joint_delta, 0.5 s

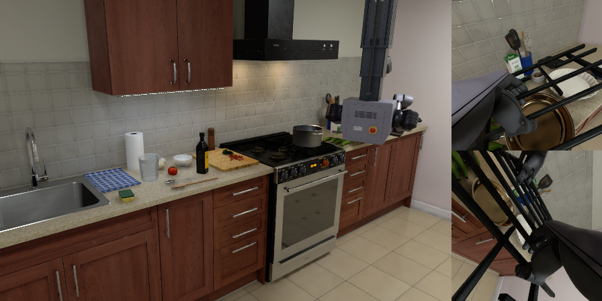R joints 62 -16 70 7 -85 -53, 736 -89 1129, 44 -17 -88, 53 84 10, 35, tips 18 23 123, 23 72 124, 5 73 125, -14 81 122, -33 71 109. L joints 60 -20 64 -40 -87 66, 732 155 1132, 38 -18 -91, -55 -84 -6, 41, tips 12 -17 124, 23 -77 125, 5 -68 124, -13 -69 122, -36 -86 110. Torso joints 510. Base. Camera -2324 -410 1660, 81 51 -28, 53 -85 0

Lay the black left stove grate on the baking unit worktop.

R515503483502498506485t499526492i499484497m500496499r500495500l501499500 L511503492503501500485t505470492i498519496m500504499r500503499l499500500 T501 B589503502
